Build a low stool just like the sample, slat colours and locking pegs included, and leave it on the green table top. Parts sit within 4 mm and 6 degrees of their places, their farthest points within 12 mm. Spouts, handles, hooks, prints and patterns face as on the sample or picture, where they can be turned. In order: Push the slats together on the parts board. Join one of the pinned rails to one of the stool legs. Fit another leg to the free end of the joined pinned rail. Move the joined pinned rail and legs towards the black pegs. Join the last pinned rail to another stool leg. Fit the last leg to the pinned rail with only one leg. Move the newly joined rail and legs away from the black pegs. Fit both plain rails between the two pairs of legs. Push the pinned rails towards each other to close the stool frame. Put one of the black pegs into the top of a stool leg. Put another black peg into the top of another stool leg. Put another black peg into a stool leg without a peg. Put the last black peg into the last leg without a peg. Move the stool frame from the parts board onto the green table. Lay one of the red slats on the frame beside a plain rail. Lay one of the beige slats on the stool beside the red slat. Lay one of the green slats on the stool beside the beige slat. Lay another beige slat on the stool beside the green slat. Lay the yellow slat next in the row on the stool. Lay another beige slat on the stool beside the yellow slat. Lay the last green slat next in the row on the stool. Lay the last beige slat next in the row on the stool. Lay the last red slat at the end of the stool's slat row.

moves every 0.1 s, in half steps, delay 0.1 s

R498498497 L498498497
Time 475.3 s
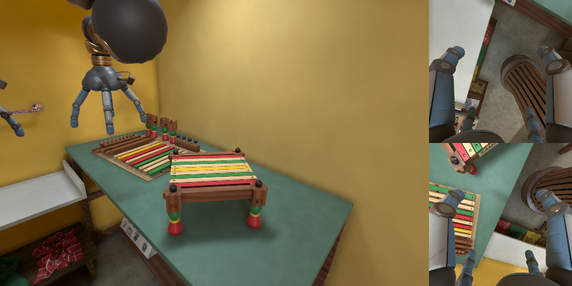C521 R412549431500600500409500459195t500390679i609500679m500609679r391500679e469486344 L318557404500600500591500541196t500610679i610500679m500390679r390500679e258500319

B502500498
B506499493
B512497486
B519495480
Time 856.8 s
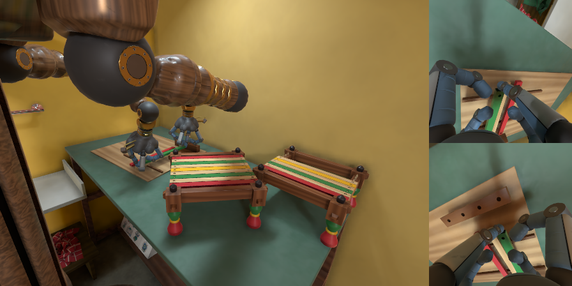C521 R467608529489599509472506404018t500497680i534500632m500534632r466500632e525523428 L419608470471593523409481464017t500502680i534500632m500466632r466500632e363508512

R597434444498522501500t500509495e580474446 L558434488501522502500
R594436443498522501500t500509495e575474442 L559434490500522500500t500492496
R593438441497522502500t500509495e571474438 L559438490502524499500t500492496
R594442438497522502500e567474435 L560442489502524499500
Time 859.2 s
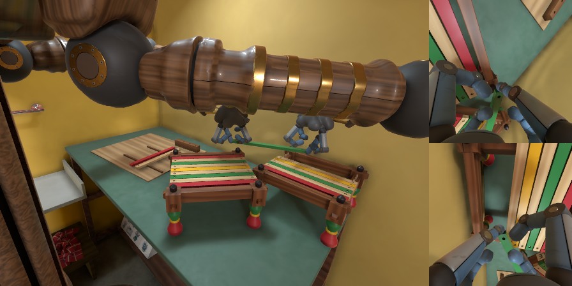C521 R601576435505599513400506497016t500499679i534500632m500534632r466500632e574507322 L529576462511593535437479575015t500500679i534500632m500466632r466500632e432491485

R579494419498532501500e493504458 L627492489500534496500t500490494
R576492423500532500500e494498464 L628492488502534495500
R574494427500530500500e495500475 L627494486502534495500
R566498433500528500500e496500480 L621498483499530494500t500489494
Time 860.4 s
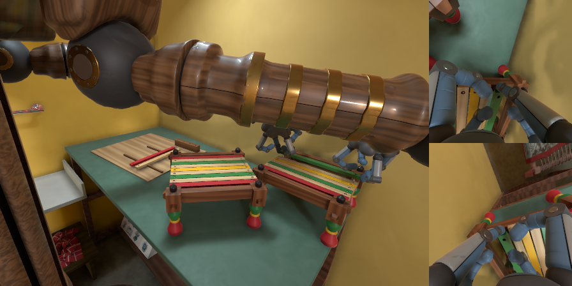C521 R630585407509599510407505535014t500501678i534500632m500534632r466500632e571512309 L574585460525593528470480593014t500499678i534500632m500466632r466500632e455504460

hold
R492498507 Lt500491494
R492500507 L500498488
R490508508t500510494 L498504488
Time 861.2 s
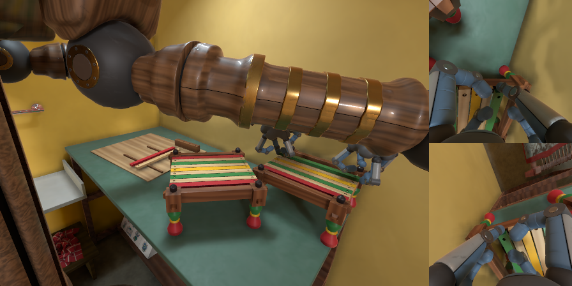C521 R631588407509599509407505535014t500500679i534500632m500534632r466500632e571513311 L574587460525593528470480593015t500500678i534500632m500466632r466500632e454505460

R491506505 L501506490
Rt500509494
hold
hold
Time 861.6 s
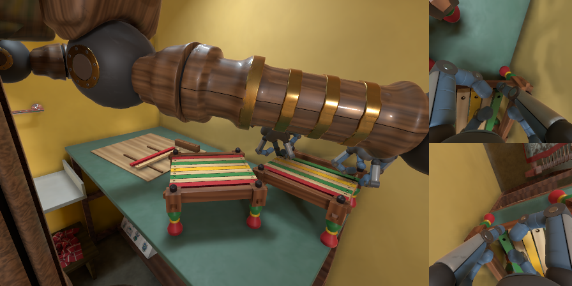C521 R631589407509599509407505535014t500500678i534500632m500534632r466500632e571514310 L574589460525593528470480593015t500500679i534500632m500466632r466500632e455506460

R493502504 L500500491
R497504502e502502512 L494502494e507502492
R507504492e501500506 L484502504e497498506
R517498481 L476498514
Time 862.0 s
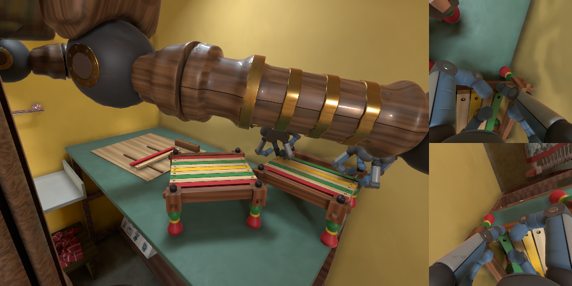C521 R632590407509599510406505535010t500505676i534500632m500534632r466500632e571514310 L573589460525593528470480593011t500496676i534500632m500466632r466500632e453505461

R516488480 L475490516
R511476487t500495503 L483478514t500504503
R497468499t500492505 L496468500t500508505
R484464511t500492505 L510464485
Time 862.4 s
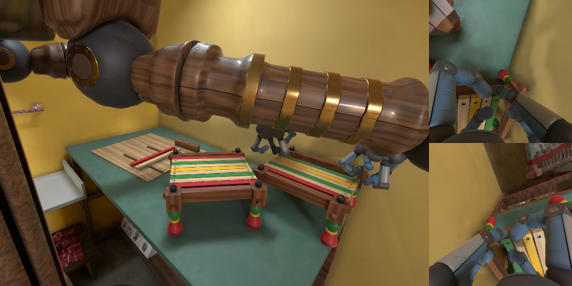C521 R634586404509599510406505535011t500504676i534500632m500534632r466500632e570512309 L570586463526593527470481594011t500496677i534500632m500466632r466500632e451503466

R469476526 L526476469t500504502
R461494533e505500522 L535494464
R471508523e504504519 L522510474
R489512509e501506511 L504514491
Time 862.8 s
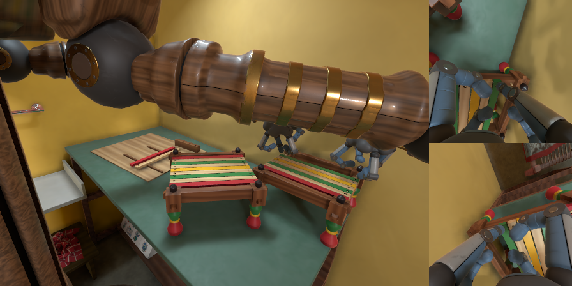C521 R628584410509599510407505535014t500500678i534500632m500534632r466500632e571511311 L577584456525593527470481594015t500500679i534500632m500466632r466500632e456504457

R494516501e501514511 L496516500
R496516500 L496516500
R496518500 L497518499
Rt500498501 Lt500502501
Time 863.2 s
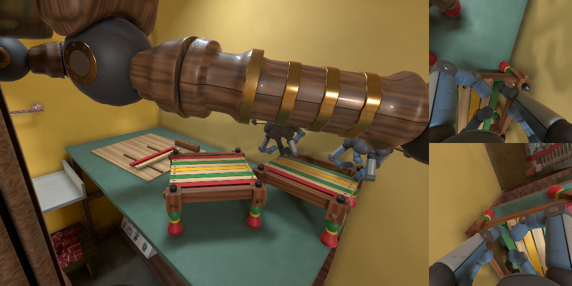C521 R628585410510599510407506535013t500502678i534500632m500534632r466500632e571512312 L577585457526592528470480593013t500498678i534500632m500466632r466500632e457505456

hold
Rt500497502 Lt500503501
R494516501 L496514497
R494502501t500496503 L496502497t500504502
R492484502t500495503 L495484498497500499500
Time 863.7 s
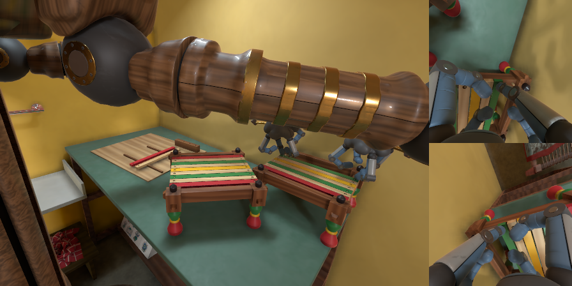C521 R629585410510599510407506535013t500502678i534500632m500534632r466500632e571512312 L577585457526592528470480593014t500499678i534500632m500466632r466500632e457505456

R490454506500498500500 L487452501497498499500e492472514
R481430511502494499500t500499500e505464504 L471428505499494498500t500499500
R458440528502488499500t500502499 L433440507499486498500
R439466547502482499500 L400468510499478498500t500498499
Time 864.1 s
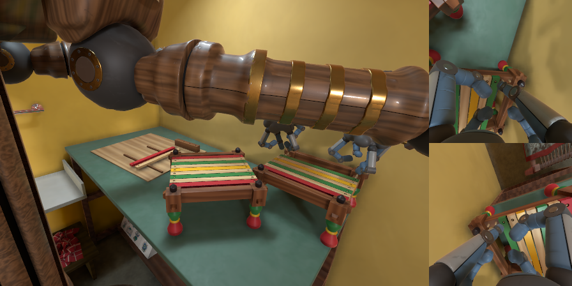C521 R626576412509599511405506532017t500498680i534500632m500534632r466500632e572506312 L573575457526592528467481592016t500501680i534500632m500466632r466500632e451497465

R426490564502476499500 L384490514500472500500e444474568
R422500569502474499500 L378502515500468500500
R418504571503474501500e506510540 L374506513500468500500
R413504574504472500500e506508544 L373506511499468503500
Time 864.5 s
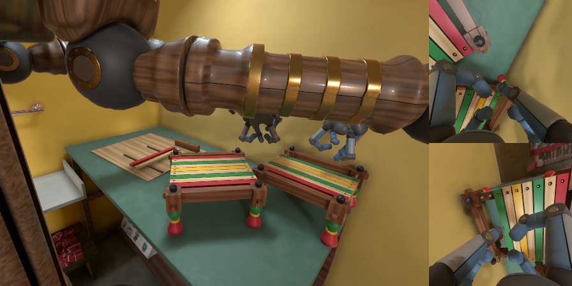C521 R609574427508599513401506514015t500500679i534500632m500534632r466500632e573506318 L547574461521592533447482583015t500500679i534500632m500466632r466500632e436491482

R409502576504472500500e507510553 L372504509499466503500
R406502578503472501500e506512561 L371506508499464503500
R404502579503472501500e505514566 L374506508501466502500
R402504580504472500500e503512567 L379506508501466502500
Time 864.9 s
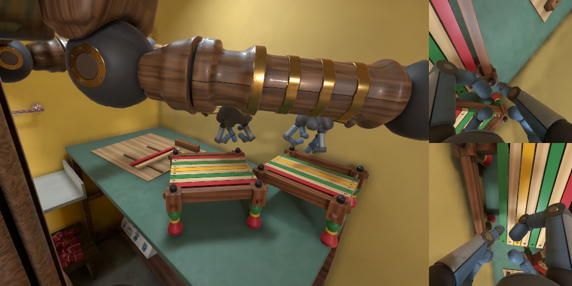C521 R589575445505598517400506493015t500500679i534500632m500534632r466500632e574508330 L519575463513592538428483567015t500500679i534500632m500466632r466500632e422488493

R402504580505474502500e500514571 L382506506499466503500
R402502580504474503500e498514574 L387506506499466503500
R403502577503474501500e495514581 L391506506501468502500
R401504578504474500500e492512580 L395508504501468502500
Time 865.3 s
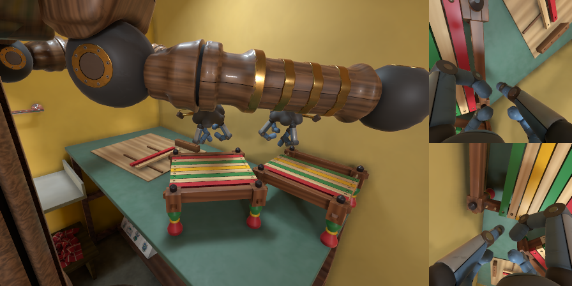C521 R568576463500598520404506472015t500500679i534500632m500534632r466500632e574510347 L493576465504592540413483547015t500500679i534500632m500466632r466500632e409488500

R401508578505474502500e488512585 L398512502501468502500
R399512574504474503500e483516585 L402514502501468502500
R399516574504476503500e480516587 L408518503501470502500
R401518573504476503500e475518587 L411522504499470503500
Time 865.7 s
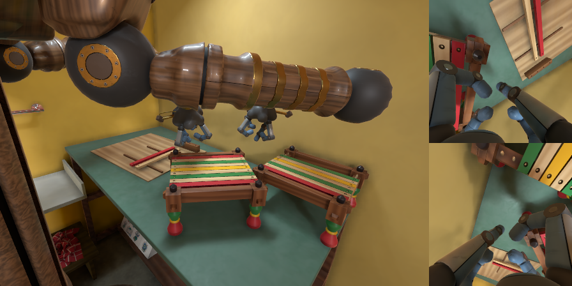C521 R546578480495597522412506454015t500500679i534500632m500534632r466500632e571512365 L471579466495591541405483525015t500500679i534500632m500466632r466500632e399489505

R400522572504476503500e469524588 L412526503499470503500
R399524570503478501500e465522586 L417528503501470502500
R398530568503478501500e461524586 L421532503501472502500e464508513
R400534567505478502500e455528584 L424536503501474502500e470486508
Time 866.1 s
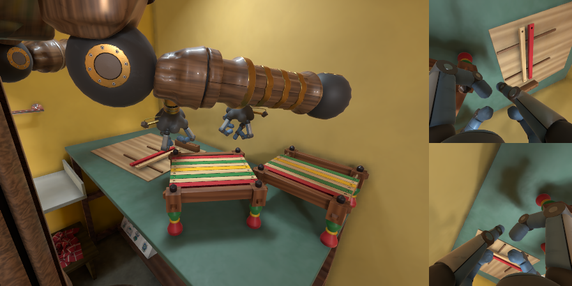C521 R524584497490597522421506439015t500500679i534500632m500534632r466500632e563516385 L452585466485591539402483503015t500500679i534500632m500466632r466500632e389492508

R401538564505478502500e452528582 L427538504501474502500e468496509
R402540562504478503500e445528581 L429540505501474502500e459518509
R400540563504478503500e441528579 L432542506500474500500
R400540563504480503500e435528577 L434542505500474500500
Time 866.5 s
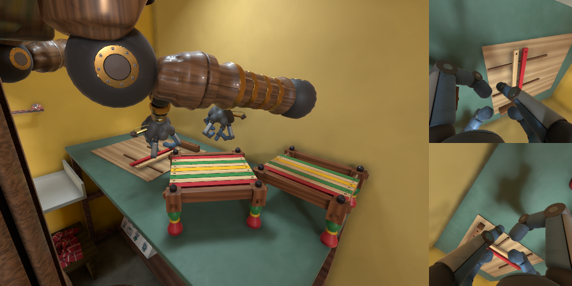C521 R502593512484596521433505426015t500500679i534500632m500534632r466500632e551521403 L436594468477590536403482483015t500500679i534500632m500466632r466500632e381494510

R399542561503480501500e428528577 L435542507501474502500
R398540559504480503500e423526575 L439540506503474501500
R400538558504480503500e418526571 L441540505501476502500
R400538556504480503500e413524567 L442540507501476502500
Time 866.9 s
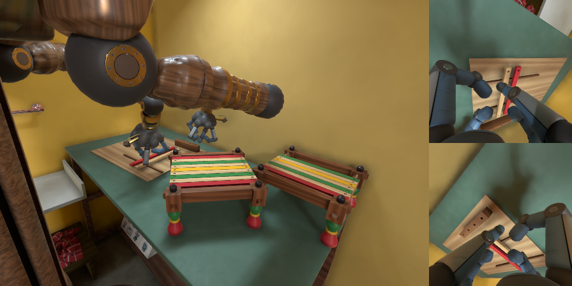C521 R479603526479596519446505416015t500500679i534500632m500534632r466500632e535526420 L422604469470590532408482464015t500500679i534500632m500466632r466500632e371501512

R405538551504482503500e412520563 L448538509500476500500
R415532545503484501500 L454534507500480500500
R438522532503488501500 L466524505503486501500
R462514519503492501500 L480512502501490502500
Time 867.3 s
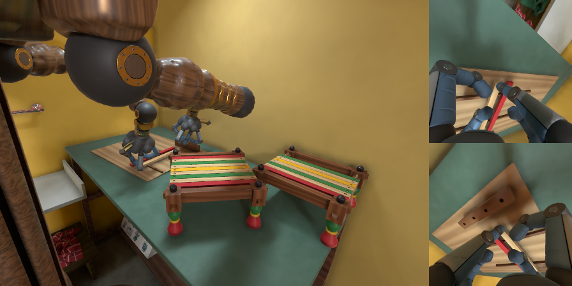C521 R458611537475596516458505409015t500500679i534500632m500534632r466500632e517530431 L410612472465590526416482449015t500500679i534500632m500466632r466500632e361507512

R488504507 L495504498500496500500
R498498501503500501500
L501498497
hold
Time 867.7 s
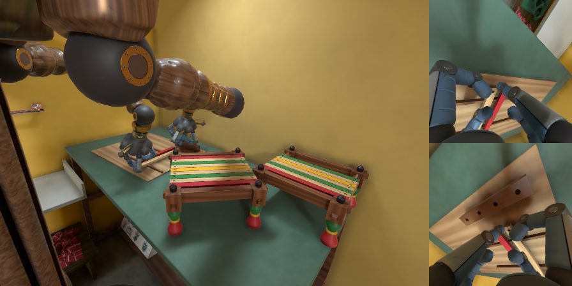C521 R455612539475595517460505408015t500500679i534500632m500534632r466500632e515530432 L409613472464590526417482447015t500500679i534500632m500466632r466500632e360507512

hold
hold
hold
L500496500
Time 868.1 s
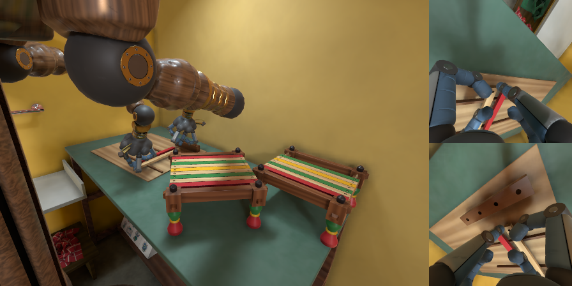C521 R455612539475595517460506408015t500500679i534500632m500534632r466500632e515531432 L409613472464590526417482447015t500500679i534500632m500466632r466500632e360507512

hold
L501498497
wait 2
R505504497 L499502498501500502500
R510512497503502501500 L499510498
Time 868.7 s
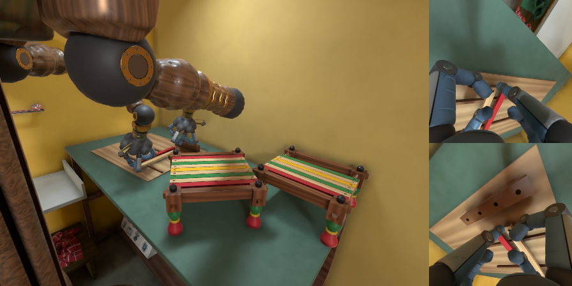C521 R455612539475595517460506408015t500500679i534500632m500534632r466500632e515531432 L409613472464590526417482447015t500500679i534500632m500466632r466500632e360507512

R510522497503504501500 L499520498501500502500
R505528497 L499526498
R501526497 L501524497501502502500
R498516497 L502518499
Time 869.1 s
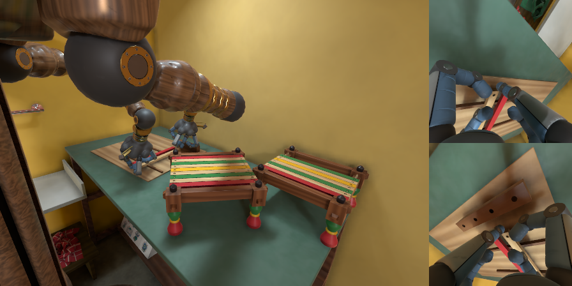C521 R457618539475595518459506409015t500500679i534500632m500534632r466500632e515534431 L408618472463589526417481447015t500500679i534500632m500466632r466500632e361511512

R498506492 L504508503
R496500489 L506500506
R493498488e499496503 L508498507
R492498486 L509498509
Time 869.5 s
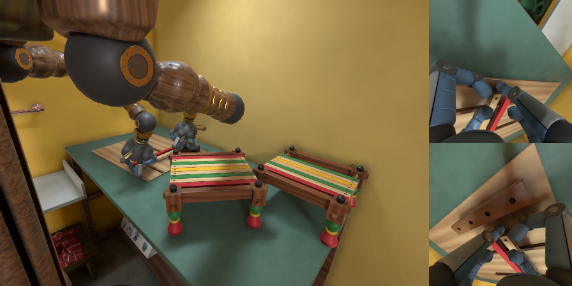C521 R456620538475595518459507409015t500500679i534500632m500534632r466500632e515535431 L409620474463589527417481447015t500500679i534500632m500466632r466500632e362511512

R493498488 L507498508
R495498491t500501499 L505498504
Le504496500
Lt500497498
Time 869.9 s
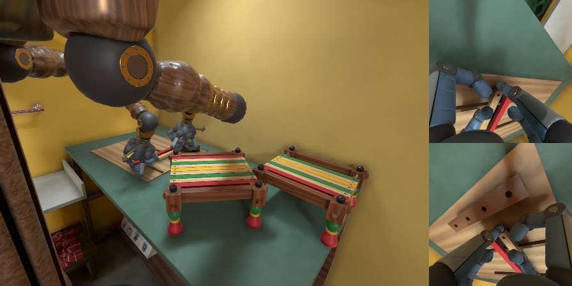C521 R455619537475595519459507409018t500497681i534500632m500534632r466500632e516534430 L410620475463589526417481447018t500503680i534500632m500466632r466500632e362511512

Lt500496498
Rt500504497 Lt500495497
R497496495t500505497 L502496499
R498484497t500506497 L502484499t500494497
R502468495498500501500t500505497 L504468500501500497500t500494497
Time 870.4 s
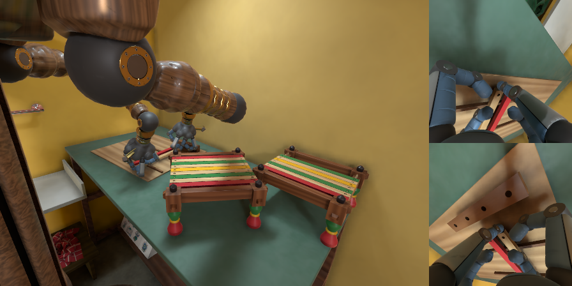C521 R454619536475595518459507409019t500496680i534500632m500534632r466500632e517534430 L410619475463589526417481447018t500503680i534500632m500466632r466500632e362510512

R519450485497504499500t500507496 L514452497501504497500
R543440474497510499500t500508496 L526440493500510500500t500493496e517462502
R568436462498516501500t500507496e566472463 L540436489501516502500e537456500
R587436451499518503500t500508496e581472448 L552436487503520501500t500492496e547458499
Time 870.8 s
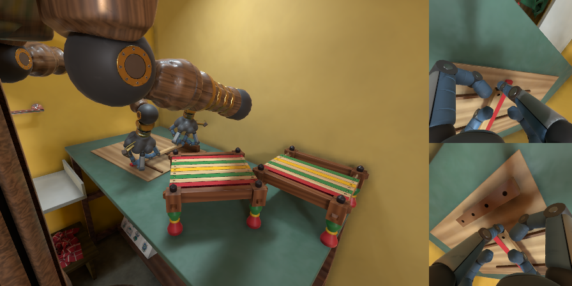C521 R461608533477595519454506412018t500497680i534500632m500534632r466500632e527528425 L414609474465589528414482452017t500502680i534500632m500466632r466500632e365502512

R595436445499520503500t500509495e582474441 L558436486502520499500t500493496e548460496
R594438443498520501500t500509495e575476438 L558438488500520500500t500492495e546462493
R592440444497520499500t500509495e568476437 L559440490500522500500e546462493
R591444442498522501500t500510495e564476434 L560442489502524499500
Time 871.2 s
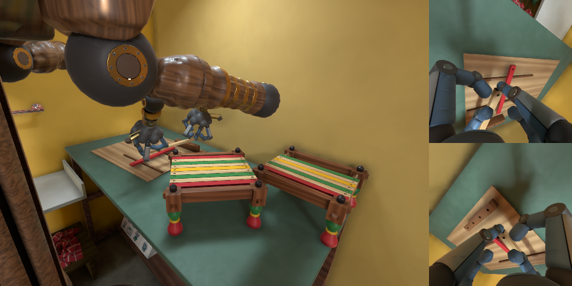C521 R483595523480595523440507420017t500498680i534500632m500534632r466500632e545522410 L426595472470589533408481466016t500501679i534500632m500466632r466500632e375493511

R595448440498522501500t500510494e561478432 L563448490502524499500
R596452438498522501500e556482428 L569452492502524499500
R596458435498522501500e550484429 L571458492500524500500t500492495
R597464432498524501500e547486424 L571464492500524500500
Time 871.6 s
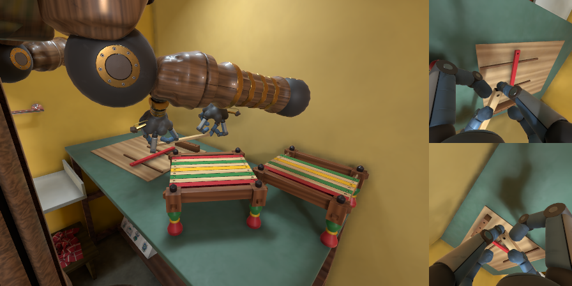C521 R505584510484595527427507432016t500499679i534500632m500534632r466500632e559517393 L440584470476589538403482483016t500501679i534500632m500466632r466500632e386486508

R595472433497524502500t500509495e543486421 L574470493502524499500t500491495
R595474431498524501500 L577474494502526499500
R596480430497524499500 L579480495501526497500
R595486429497526499500t500510494e528498418 L582484495501526497500t500491495
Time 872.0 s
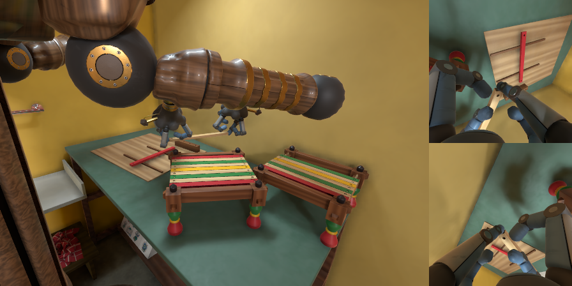C521 R528578496489595529415507447016t500499679i534500632m500534632r466500632e568515373 L457579468483589542402481501016t500501679i534500632m500466632r466500632e397484505

R595490429498526501500e524494420 L583490497501528497500
R594492427498526501500e519498419 L585492496501528497500e547496478
R592494426498526501500t500510494e515500421 L589494496501528497500t500490494e549496477
R592494426498526501500e511500425 L592492497501528497500
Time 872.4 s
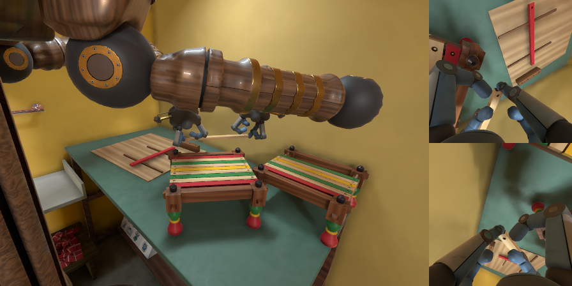C521 R551577480495595530406506465015t500500679i534500632m500534632r466500632e573514353 L475577468492589545404481521016t500501679i534500632m500466632r466500632e407483500

R591494424498526501500e507500427 L595494498501528497500
R589494425500528500500e505498426 L598494498500528496500
R588494424500528500500e501502428 L601494496500530496500
R588494424500528500500e499502432 L605494494501530497500
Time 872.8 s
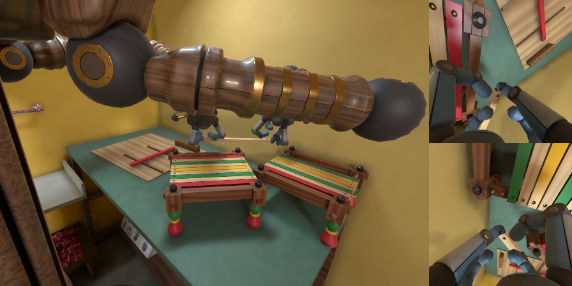C521 R573576463502595531401506486015t500500679i534500632m500534632r466500632e574514335 L496576467501589545411481540015t500500679i534500632m500466632r466500632e417483495

R588494424500528500500e497496437 L609494494501530497500
R587496422497528499500 L613494494500532496500
R587494422498530501500 L616492495500532496500
R585494423500530500500e493500451 L618492494500532496500t500490494e555518460
